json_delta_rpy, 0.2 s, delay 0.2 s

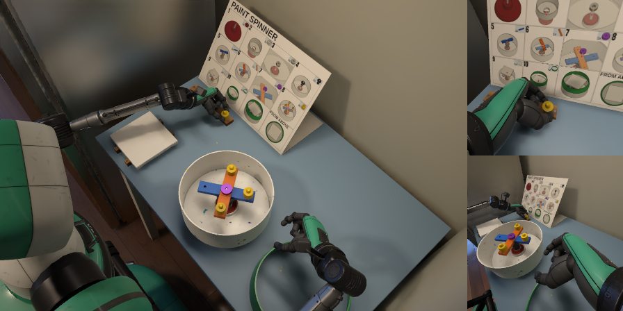R 459 -237 173, -33 55 -77, 86 52 0, 27, tips 15 18 124, 15 75 125, 6 43 74, -10 40 66, -22 39 60. L 648 212 32, 30 -52 -80, -87 -50 0, 10, tips 15 -29 124, 15 -63 125, 6 -43 72, -10 -40 63, -21 -39 57. Base. Camera 131 -439 1096, 35 40 -85, 77 -64 1

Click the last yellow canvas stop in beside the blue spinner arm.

{"left": {"position": {"x": 0.5, "y": 0.1, "z": 10.2}, "grip": 0.00, "middle": {"middle_x": 0.1, "middle_y": -0.2, "middle_z": -2.6}, "ring": {"ring_x": 0.1, "ring_y": 0.2, "ring_z": -2.6}, "little": {"little_x": -0.6, "little_y": -0.1, "little_z": -1.5}}}
